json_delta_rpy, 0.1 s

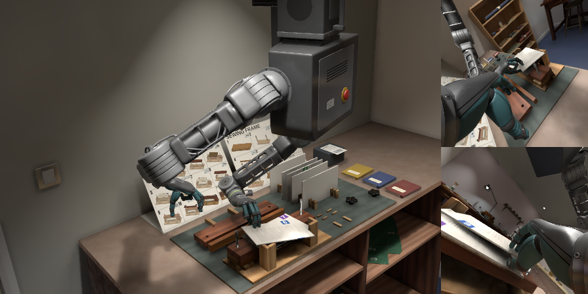R 175 89 115, -57 44 -69, -63 31 72, 22, tips 15 28 125, 24 66 126, 6 66 126, -10 40 66. L 362 244 201, 0 0 -100, 59 81 0, 86, tips 15 4 124, 24 -97 125, 6 -97 125, -10 -40 66. Base. Camera -661 1316 1059, 57 -72 -39, -80 -60 -6

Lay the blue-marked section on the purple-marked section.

{"right": {"position": {"x": -4.1, "y": -5.0, "z": -0.9}, "grip": 0.24}}
